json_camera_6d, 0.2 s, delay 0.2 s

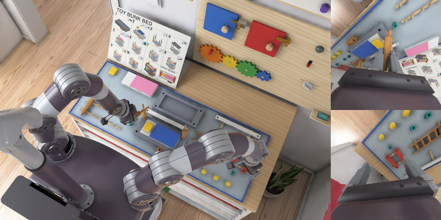R 326 238 1346, 1 43 90, -53 -76 37, 94. L -142 30 1443, 28 23 93, -31 -90 32, 19. Base. Camera 2188, -1 -43 -90
{"right": {"position": [0.326, 0.238, 1.346], "rotation": [-0.849, 0.478, -0.223, -0.528, -0.765, 0.370], "gripper": 0.094}, "left": {"position": [-0.142, 0.030, 1.443], "rotation": [-0.909, 0.378, 0.178, -0.311, -0.896, 0.316], "gripper": 0.019}, "base": [0.000, 0.000, 0.000]}

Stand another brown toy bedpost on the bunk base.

{"right": {"position": [0.326, 0.238, 1.346], "rotation": [-0.849, 0.477, -0.225, -0.528, -0.765, 0.369], "gripper": 0.094}, "left": {"position": [-0.031, 0.073, 1.408], "rotation": [-0.761, 0.187, 0.621, -0.043, -0.970, 0.240], "gripper": 0.009}, "base": [0.000, 0.000, 0.000]}
